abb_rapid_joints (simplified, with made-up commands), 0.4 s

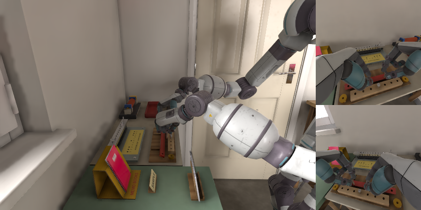R joints 32 31 -28 103 45 -53 42, 686 -75 82, -1 62 -78, 100 2 0, 0, tips 21 45 153, 24 72 155, 9 54 87. L joints 33 20 -30 105 28 -64 46, 685 2 82, 1 -51 -86, -100 -1 -1, 0, tips 21 -44 153, 24 -71 155, 8 -54 86. Torso joints 542. Base. Camera 672 771 485, 6 -94 -34, -100 -6 -2
T_ROB_R: MoveAbsJ [31.7,30.6,-27.8,103.3,45.1,-53.4,42.1], v10, fine, tool0;
T_ROB_R: g_MoveTo 0.0;
T_ROB_R: Set_thumb [21.3,44.8,152.8];
T_ROB_R: Set_index [24.4,71.5,154.6];
T_ROB_R: Set_middle [8.5,54.1,87.1];
T_ROB_L: MoveAbsJ [33.0,20.4,-29.6,104.8,27.6,-64.0,46.2], v10, fine, tool0;
T_ROB_L: g_MoveTo 0.0;
T_ROB_L: Set_thumb [21.0,-43.8,153.0];
T_ROB_L: Set_index [24.3,-70.5,154.6];
T_ROB_L: Set_middle [8.5,-54.0,85.9];
Set_torso [541.8];
Set_base [0.0,0.0,0.0];

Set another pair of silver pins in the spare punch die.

T_ROB_R: MoveAbsJ [42.6,27.2,-28.8,89.8,51.0,-54.1,35.6], v300, fine, tool0;
T_ROB_R: Set_thumb [22.5,57.2,149.0];
T_ROB_R: Set_index [26.1,60.4,150.8];
T_ROB_R: Set_middle [8.6,53.9,80.7];
T_ROB_L: MoveAbsJ [43.2,18.4,-29.5,91.9,33.4,-62.4,41.1], v300, fine, tool0;
T_ROB_L: Set_thumb [23.0,-55.8,149.0];
T_ROB_L: Set_index [26.2,-59.4,150.9];
T_ROB_L: Set_middle [8.5,-54.2,80.7];
Set_base [0.1,0.0,0.0];
